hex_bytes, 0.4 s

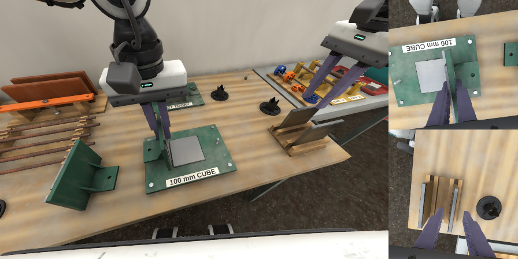R 348 232 310, 0 100 0, -26 0 97, 40. L -80 263 207, 0 100 0, -97 0 -26, 12. Base. Head -3 50. Camera 1176, 0 77 64, 100 0 0

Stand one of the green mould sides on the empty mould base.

800800800800800800AF88058058DC800800800FFF800800800800800
